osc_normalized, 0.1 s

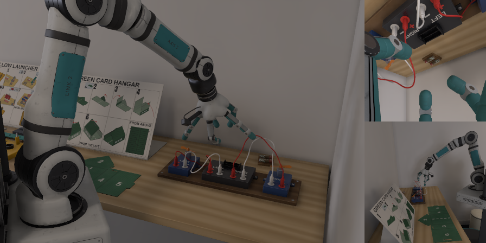R 588 217 192, 44 18 -88, 59 68 43, 61, tips 0 -39 141, 113 -36 129, 22 31 139, -22 31 139, -113 -37 129. Base. Camera 42 -788 617, 36 87 -33, 93 -37 3

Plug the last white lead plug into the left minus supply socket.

[-0.101, -0.066, 0.037, 0.010, -0.038, 0.000, 0.23, 0.000, 0.000, 0.000, 0.000, 0.000, 0.000, 0.000, 0.000, 0.000, 0.000, 0.000, 0.000, 0.000, 0.000, 0.000, 0.000, 0.000, 0.000]
